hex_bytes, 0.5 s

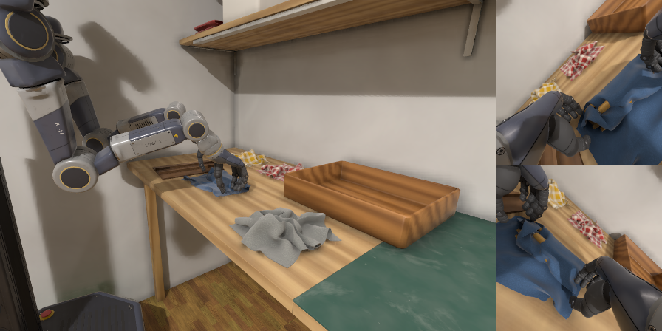R -60 289 787, 2 100 2, 76 -2 65, 24, tips 15 27 124, 21 67 125, 4 66 125, -12 67 122, -27 69 109. L -139 276 970, 2 100 1, -92 2 -40, 41, tips 15 -18 124, 21 -75 125, 4 -75 125, -12 -76 121, -27 -78 110. Base. Camera 1070, 0 27 96, 100 -1 0

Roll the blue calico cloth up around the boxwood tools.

7FD7FD838800800800C05800800800800800800800800800800800800800800800802801861800800800918800800800800800800800800800800800800800800800800800800
